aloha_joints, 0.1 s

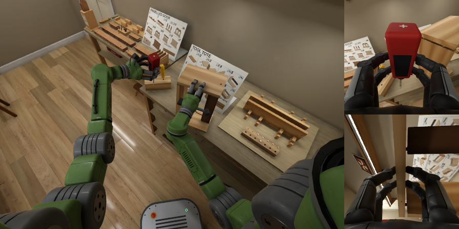R joints -23 -16 29 89 -68 -66 -84, 597 -204 1130, 84 -54 4, 3 -3 -100, 13, tips 19 -14 147, 18 15 146, -18 15 146, -18 -14 146. L joints 0 24 35 43 85 -78 30, 739 -5 1145, 48 -81 -33, -88 -42 -23, 35, tips 19 25 146, 18 -25 145, -18 -25 145, -18 25 146. Torso joints 828. Base. Camera 105 -9 1662, 55 -7 -83, -13 -99 0
[0.004, 0.411, 0.607, 0.755, 1.487, -1.366, 0.531, 0.27, 0.019, 0.025, 0.146, 0.018, -0.025, 0.145, -0.018, -0.025, 0.145, -0.018, 0.025, 0.146, -0.404, -0.284, 0.502, 1.548, -1.179, -1.154, -1.464, 0.10, 0.019, -0.014, 0.147, 0.018, 0.015, 0.146, -0.018, 0.015, 0.146, -0.018, -0.014, 0.146, 0.828, 0.000, 0.000, 0.000]

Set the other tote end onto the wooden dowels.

[0.004, 0.411, 0.609, 0.756, 1.487, -1.367, 0.533, 0.16, 0.019, -0.012, 0.128, 0.015, 0.026, 0.112, -0.021, 0.024, 0.115, -0.021, -0.025, 0.115, -0.404, -0.284, 0.500, 1.547, -1.181, -1.153, -1.462, 0.12, 0.019, -0.015, 0.146, 0.018, 0.017, 0.145, -0.018, 0.017, 0.145, -0.018, -0.016, 0.145, 0.828, 0.000, 0.000, 0.000]
